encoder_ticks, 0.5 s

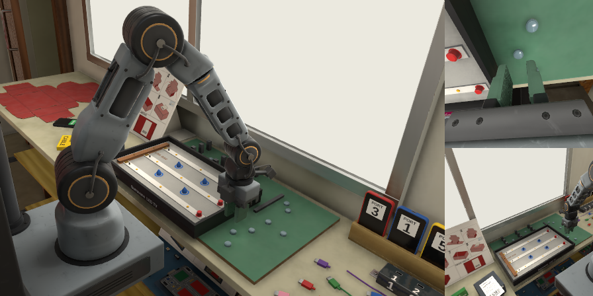R joints 20 21 127 0 32 -21, 392 -122 78, 0 0 -100, 1 -100 0, 24. Torso joints 538. Base. Camera -227 -667 698, 63 62 -47, 72 -69 6
2278,2283,3496,2048,2414,1811,24,538,0,0,2048

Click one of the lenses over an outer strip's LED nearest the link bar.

2275,2340,3500,2045,2354,1822,24,538,0,0,2048
